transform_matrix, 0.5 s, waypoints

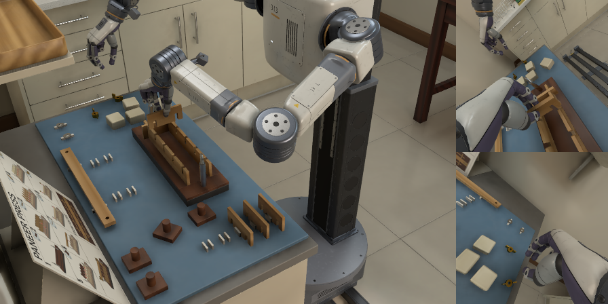R 520 -407 974, 0 0 -100, 100 0 0, 20, tips 15 29 125, 24 64 126, 7 64 125, -10 40 66, -22 39 59. L 478 -80 955, 0 1 -100, 0 100 1, 4, tips 15 -38 124, 24 -57 125, 6 -57 125, -10 -42 56, -22 -42 51. Base. Camera 951 1096 1758, -39 -69 -60, -86 52 -3
right matrix: -0.001 1.000 -0.002 0.520 1.000 0.001 -0.001 -0.407 -0.001 -0.002 -1.000 0.974; gripper: 0.020; thumb: 0.015 0.029 0.125; index: 0.024 0.064 0.126; middle: 0.007 0.064 0.125; ring: -0.010 0.040 0.066; little: -0.022 0.039 0.059
left matrix: -1.000 0.002 0.001 0.478 0.002 1.000 0.006 -0.080 -0.001 0.006 -1.000 0.955; gripper: 0.004; thumb: 0.015 -0.038 0.124; index: 0.024 -0.057 0.125; middle: 0.006 -0.057 0.125; ring: -0.010 -0.042 0.056; little: -0.022 -0.042 0.051
base: 0.000 0.000 0.000

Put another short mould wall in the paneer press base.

right matrix: -0.001 1.000 -0.002 0.520 1.000 0.001 -0.001 -0.406 -0.001 -0.002 -1.000 0.974; thumb: 0.015 0.029 0.124; middle: 0.007 0.065 0.126; ring: -0.010 0.041 0.066; little: -0.021 0.039 0.059
left matrix: -1.000 0.017 -0.004 0.478 0.017 1.000 -0.001 -0.083 0.004 -0.001 -1.000 0.936; gripper: 0.000; thumb: 0.017 -0.049 0.120; index: 0.023 -0.051 0.124; middle: 0.006 -0.052 0.123; ring: -0.010 -0.042 0.057
